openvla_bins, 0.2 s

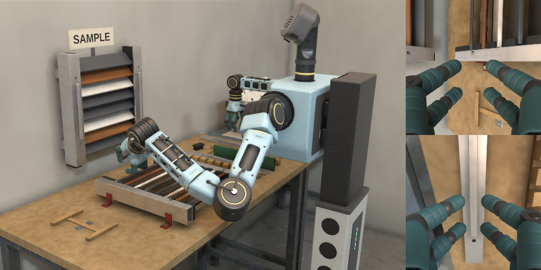R 151 -36 2175, -1 96 29, -63 22 -75, 17, tips 19 -17 131, 19 16 131, -19 16 131, -19 -17 131. L -232 85 1434, -31 42 85, 59 79 -17, 26, tips 19 21 131, 19 -21 131, -19 -21 131, -19 21 131. Base. Camera 694, 1 -96 -29

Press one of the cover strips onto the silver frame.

128 150 135 129 128 128 38 128 128 128 128 128 128 128 128 128 128 128 128 128 128 128 128 128 128 59 128 128 128 128 128 128 128 128 128 128 128 128 128 128 128
